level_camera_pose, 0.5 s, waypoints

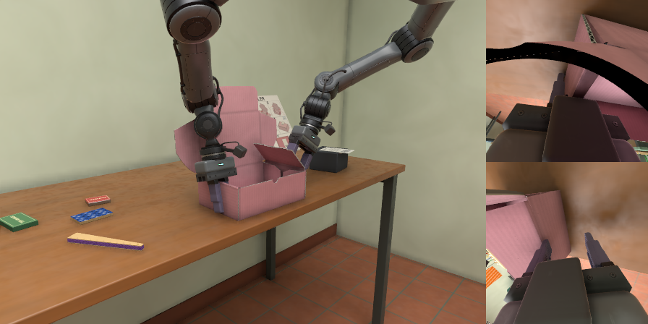R 155 255 1057, -38 86 -35, 64 52 57, 68. L -54 308 856, 16 97 -19, 74 1 67, 14. Base. Camera 326, 0 22 98, 100 0 0
R539564514462586465564552557068 L487577464516597481574501567014 B500500500

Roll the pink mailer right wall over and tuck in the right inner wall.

R549568523455579459559561553068 L487580463518596479574501568009
